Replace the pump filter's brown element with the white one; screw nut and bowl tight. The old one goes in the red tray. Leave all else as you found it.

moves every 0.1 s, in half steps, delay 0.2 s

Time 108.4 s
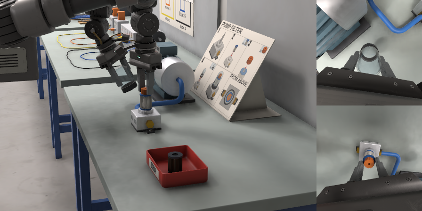C519 R487620647500600500436500576035e494529591 L467628710544590499447525419058e451534760

R498498500500386500500
R498498500500386500500
R498500500500386500500e495484505
R500500500500386500500
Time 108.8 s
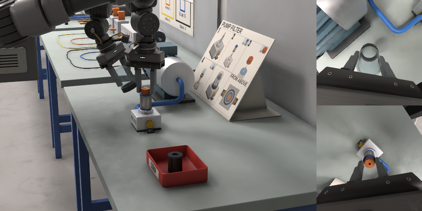C519 R486620647500600500400500502035e493526591 L466628710544590499447525419058e451534760

R500500500500386500500
R500500500500386500500e495484505
R500500500500384500500
R500498500500384500500
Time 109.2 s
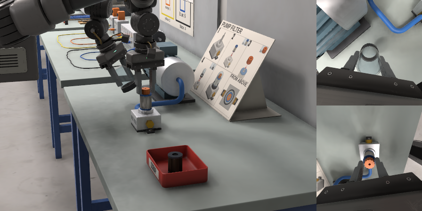C519 R487620647500600500429500429035e492523592 L467628710544590499447525419058e451534760

R500500500500384500500e495486505
R500500500502386500500
R500500500502384500500e493482504
R500498500500386500500
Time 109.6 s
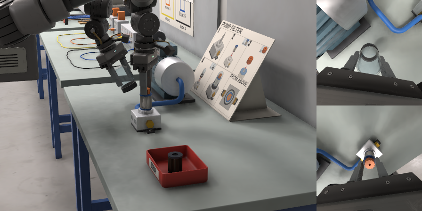C519 R487620647500600500493500400035e491520593 L467628710544590499447525419058e451534760

R500498500500386498500
R500500500500384500500
R500500500500384500500e492482506
R500500500500386500500
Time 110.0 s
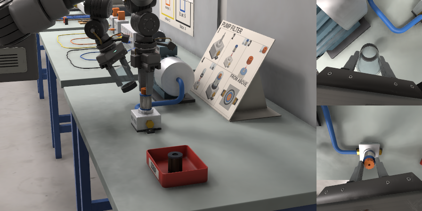C519 R487620647500600500575500434035e489517595 L467628710544590499447525419058e451534760

R498500500502386500500
R498500500500384500500e492484506
R500498500500384500500
R500498500500386500500
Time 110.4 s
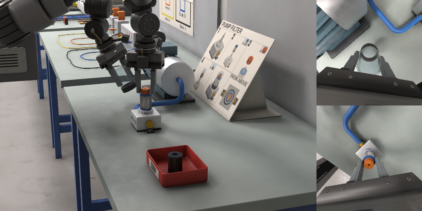C519 R487620647500600500600500498035e488514596 L467628710544590499447525419058e451534760

R500500500502386500500e490484508
R500500498500410500500
R500500498500452500500
R500498500
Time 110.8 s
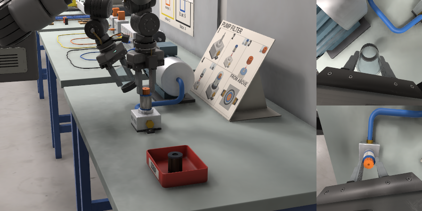C519 R487620647500600500574500568035e486511598 L467628710544590499447525419058e451534760

hold
R500500500500502500465
R500500500
hold
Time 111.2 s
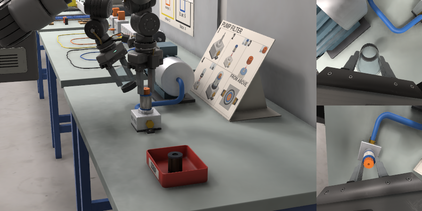C519 R487620647500600500569500572035e486510598 L467628710544590499447525419058e451534760

hold
hold
hold
R501500502500524498500
R501500502500566500500
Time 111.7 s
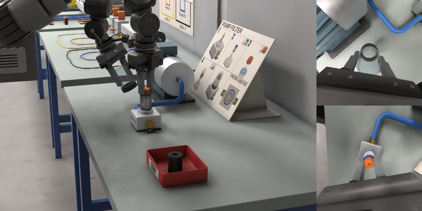C519 R486620647499600500570501572026e486510598 L466628710544590499447525419058e451534760

R501500502500600500500
R501500502500612500500e508512492
R501500502500614500500
R501500502500614500500
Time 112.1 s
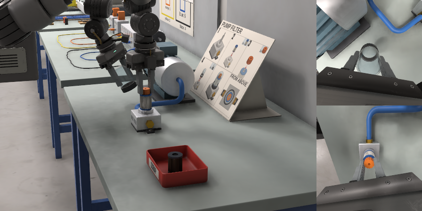C519 R486620647500600500598500521026e487513597 L466628710544590499447525419058e451534760

R503500503500618500500
R503500503500616500500e506512493
R503500503500614500500
R503500503500616500500
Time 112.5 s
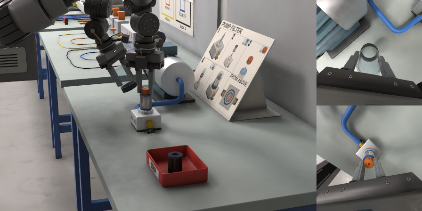C519 R486620647499600500588500453026e489516595 L466628710544590499447525419058e451534760

R503500503500616500500
R504500501500616500500e505512495
R504500501500614500500
R504500501500616500500
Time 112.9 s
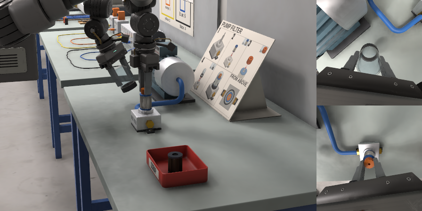C519 R486620647500600500528500404026e490519594 L466628710544590499447525419058e451534760

R504500501500616500500
R504500501500616500500e505512497
R504500501498614500500
R504500501498616500500
